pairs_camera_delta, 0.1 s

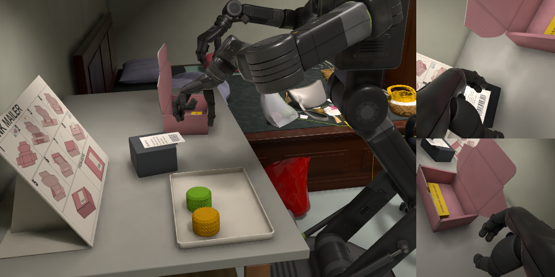R 1 -301 1614, -11 95 29, -78 10 -62, 29, tips 15 25 124, 24 69 125, 7 68 125, -10 40 66, -21 39 59. L -37 -55 1181, -8 97 22, 90 17 -40, 80, tips 15 1 124, 24 -94 125, 6 -94 125, -10 -40 66, -21 -39 60. Base. Camera 1333, -3 -92 -40

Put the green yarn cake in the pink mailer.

R: position x=+0 y=+0 z=+0 grip=-1 thumb thumb_x=+0 thumb_y=+0 thumb_z=-1 index index_x=+0 index_y=+0 index_z=+1 middle middle_x=+0 middle_y=-1 middle_z=+0 ring ring_x=+0 ring_y=+0 ring_z=+0 little little_x=+1 little_y=+0 little_z=-1 | L: position x=+3 y=+22 z=-54 rotation rx=-1.6 ry=+3.6 rz=+3.1 grip=+1 thumb thumb_x=+0 thumb_y=-1 thumb_z=+0 index index_x=+0 index_y=+0 index_z=+0 middle middle_x=+0 middle_y=+0 middle_z=+0 ring ring_x=+0 ring_y=+0 ring_z=+0 little little_x=+0 little_y=+0 little_z=+0 | base forward=+0 left=+0 turn_left=+0.0
